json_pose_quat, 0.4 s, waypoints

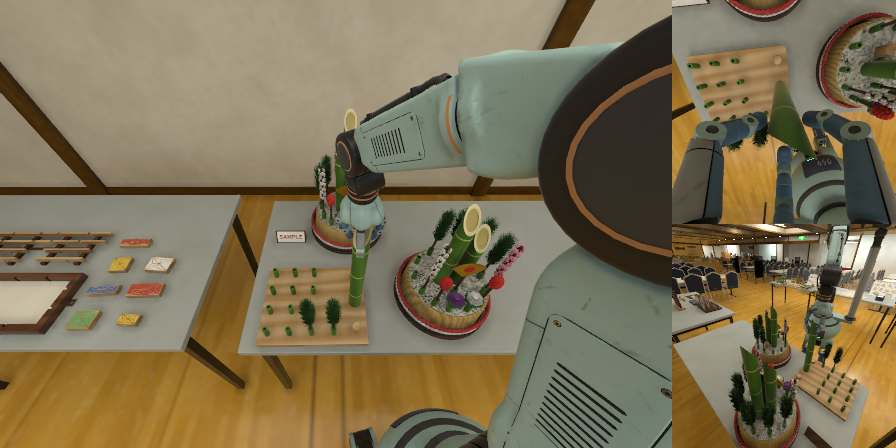R 420 78 345, 5 -6 -100, -70 -71 1, 47, tips 0 -30 147, 28 16 146, -28 16 147. Base. Camera 49 197 817, 67 -11 -73, -16 -99 0
{"arm": {"position": [0.420, 0.078, 0.345], "rotation": [0.021, 0.925, -0.379, 0.034], "gripper": 0.047, "thumb": [0.000, -0.030, 0.147], "index": [0.028, 0.016, 0.146], "middle": [-0.028, 0.016, 0.147]}, "base": [0.000, 0.000, 0.000]}

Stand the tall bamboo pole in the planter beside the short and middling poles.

{"arm": {"position": [0.420, 0.078, 0.327], "rotation": [0.020, 0.925, -0.379, 0.035], "gripper": 0.024, "thumb": [0.000, -0.024, 0.147], "index": [0.022, 0.012, 0.146], "middle": [-0.022, 0.012, 0.146]}}
